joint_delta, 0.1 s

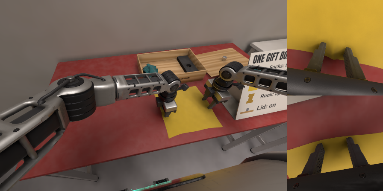R joints 43 72 -68 96 74 -69 114, 382 -409 13, 1 0 -100, -100 -1 0, 44. L joints 69 -19 -102 55 77 -71 -12, 379 -179 14, 0 -8 -100, -100 0 0, 36. Torso joints 469. Base. Head -12 52. Camera 112 -15 515, 60 -13 -79, -21 -98 0

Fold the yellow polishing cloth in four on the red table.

R499496499499497501503490 L497503498501498503499490 T499 B500500500
